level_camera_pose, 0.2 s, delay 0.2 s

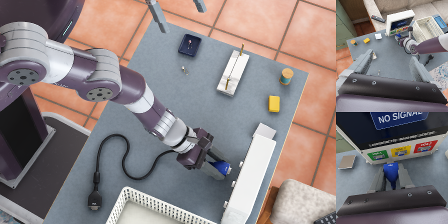R 158 1304 484, 73 61 -32, -39 0 -92, 33. L 50 1008 744, 40 71 -58, -82 -1 -57, 94. Base. Camera 1341, 1 90 44, 100 -2 0
R539826371573561468461500408033 L512752436540571442418499443094 B500500500

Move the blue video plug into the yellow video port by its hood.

R539826364573561468460499408023 L512752436540571442418500443094
